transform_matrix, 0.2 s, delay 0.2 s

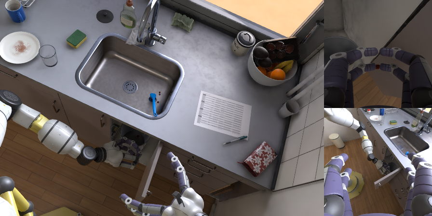R 573 61 1035, -20 80 -56, 96 27 4, 202, tips 29 -117 235, 29 116 235, -29 116 235, -29 -116 235. L 688 311 424, 86 -18 -48, 4 -91 41, 3, tips 29 16 208, 29 -13 207, -29 -19 210, -29 19 210. Camera 370 -34 2117, 31 29 -90, 88 -45 16
right matrix: -0.186 0.962 -0.201 0.573 0.532 0.271 0.802 0.061 0.826 0.042 -0.562 1.035; gripper: 0.202; thumb: 0.029 -0.117 0.235; index: 0.029 0.116 0.235; middle: -0.029 0.116 0.235; ring: -0.029 -0.116 0.235
left matrix: 0.511 0.038 0.859 0.688 0.369 -0.912 -0.179 0.311 0.776 0.408 -0.480 0.424; gripper: 0.003; thumb: 0.029 0.016 0.208; index: 0.029 -0.013 0.207; middle: -0.029 -0.019 0.210; ring: -0.029 0.019 0.210

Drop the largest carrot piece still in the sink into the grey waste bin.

right matrix: -0.186 0.962 -0.201 0.573 0.532 0.271 0.803 0.061 0.826 0.042 -0.562 1.035
left matrix: 0.438 0.252 0.863 0.742 0.301 -0.946 0.123 0.385 0.847 0.206 -0.490 0.371; middle: -0.029 -0.013 0.207; ring: -0.029 0.012 0.207
